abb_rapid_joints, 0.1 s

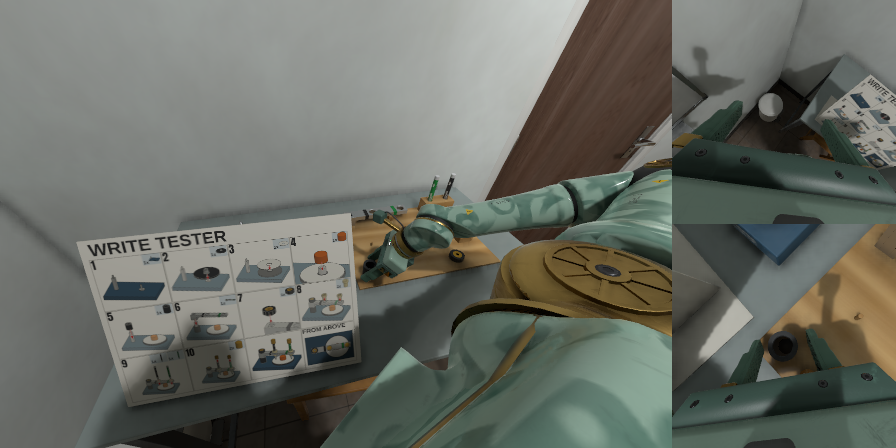R joints 83 104 -109 136 -130 39 4, 333 -374 38, 48 24 -84, 45 -90 0, 60. L joints 67 119 -18 131 -87 86 1, 320 391 409, 68 -9 -73, -8 -100 5, 110. Torso joints 359. Base. Head -43 41. Camera 120 -57 504, 56 -52 -65, -68 -73 0
T_ROB_R: MoveAbsJ [83.1,104.5,-109.4,135.5,-130.3,39.3,4.3], vmax, fine, tool0;
T_ROB_R: g_MoveTo 60.0;
T_ROB_L: MoveAbsJ [67.0,119.2,-17.6,130.6,-86.9,85.9,0.6], vmax, fine, tool0;
T_ROB_L: g_MoveTo 110.0;
Set_torso [358.6];
Set_base [0.0,0.0,0.0];
Set_head [-42.7,40.6];

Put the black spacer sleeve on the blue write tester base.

T_ROB_R: MoveAbsJ [83.1,104.4,-109.4,135.5,-130.4,39.3,4.4], vmax, fine, tool0;
T_ROB_R: g_MoveTo 32.0;
Set_base [0.0,0.1,0.0];
